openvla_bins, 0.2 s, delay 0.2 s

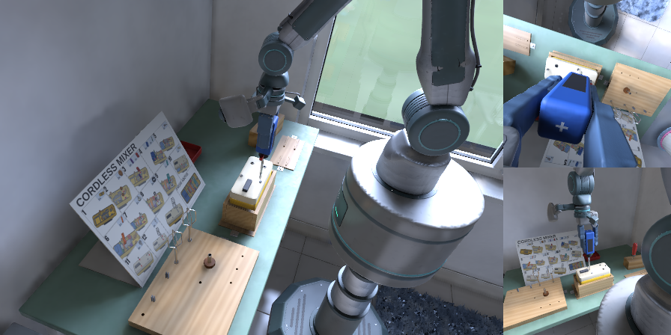R 32 -67 948, -9 74 66, -32 61 -73, 41. Base. Camera 1661, 10 -75 -66

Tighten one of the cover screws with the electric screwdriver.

128 128 128 128 128 128 89 128 128 128
